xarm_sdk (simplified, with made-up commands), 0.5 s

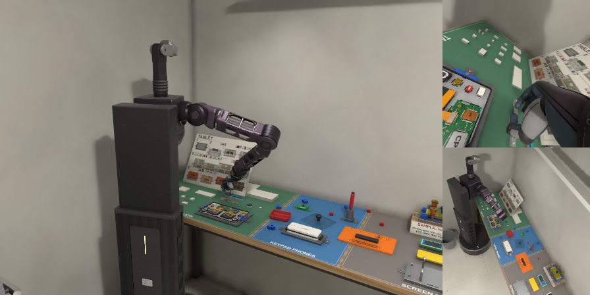R 272 -248 47, 0 0 -100, 63 77 0, 5, tips 14 27 91, 15 52 92, 5 36 62, -8 34 56, -18 33 50. Base. Camera -1351 -612 754, 94 23 -27, 24 -97 1
arm.set_servo_cartesian([271.9, -247.8, 46.6, 180.0, 0.2, 140.7])
arm.set_gripper_position(48)
arm.move_thumb(14.3, 27.0, 90.5)
arm.move_index(15.0, 51.8, 91.5)
arm.move_middle(5.2, 36.5, 62.1)
arm.move_ring(-8.2, 33.6, 55.5)
arm.move_little(-18.2, 33.1, 49.6)
base.move(0.0, 0.0, 0.0)

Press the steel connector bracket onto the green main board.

arm.set_servo_cartesian([276.6, -247.5, 45.0, 179.9, 0.2, 136.0])
arm.set_gripper_position(110)
arm.move_thumb(14.3, 23.0, 90.5)
arm.move_index(14.0, 55.8, 91.5)
arm.move_middle(5.2, 36.5, 61.5)
arm.move_ring(-8.2, 33.6, 55.6)
arm.move_little(-18.1, 33.1, 49.7)
